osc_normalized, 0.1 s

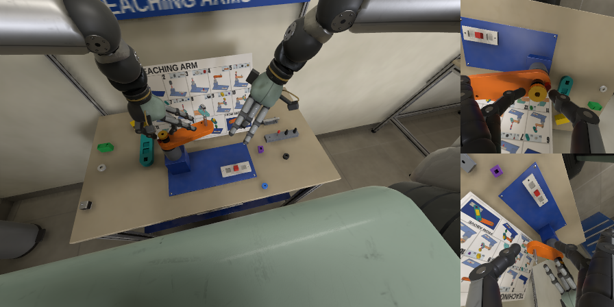R 453 -139 1111, 6 42 -90, -86 47 17, 56, tips 0 -37 145, 23 101 131, 0 36 146, -23 102 129. L 486 130 1065, 0 -1 -100, -9 100 -1, 38, tips 0 28 145, 23 -102 129, 0 -27 147, -23 -102 129. Base. Camera 121 -16 1487, 49 -11 -86, -22 -98 0

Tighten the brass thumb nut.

[0.048, -0.011, -0.013, 0.027, 0.109, -0.185, -0.23, 0.000, -0.022, 0.000, 0.000, 0.000, 0.000, 0.000, 0.022, 0.000, 0.000, 0.000, 0.000, 0.000, 0.000, 0.000, 0.002, 0.007, 0.309, 0.40, 0.000, 0.000, 0.000, 0.000, 0.000, 0.000, 0.000, 0.000, 0.000, 0.000, 0.000, 0.000, 0.000, 0.000, 0.000]
